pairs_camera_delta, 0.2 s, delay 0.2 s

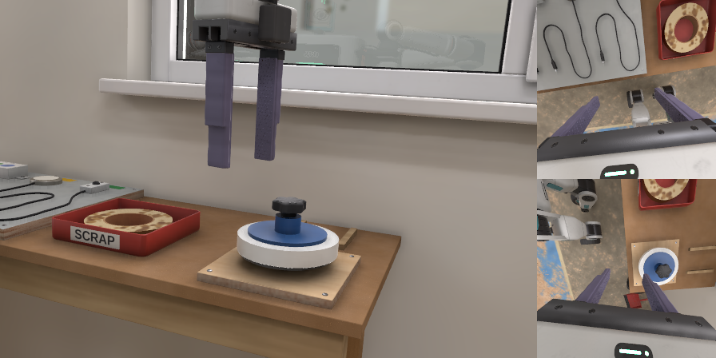R -29 -30 566, -5 98 19, 56 -13 82, 75. L -478 -90 728, -6 98 18, 93 12 -36, 128. Base. Camera 253, 6 -98 -18

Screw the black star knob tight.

R: position x=-2 y=+0 z=-3 rotation rx=-0.4 ry=-0.1 rz=+0.3 | L: position x=+0 y=+0 z=+0 | base forward=+0 left=+0 turn_left=+0.0
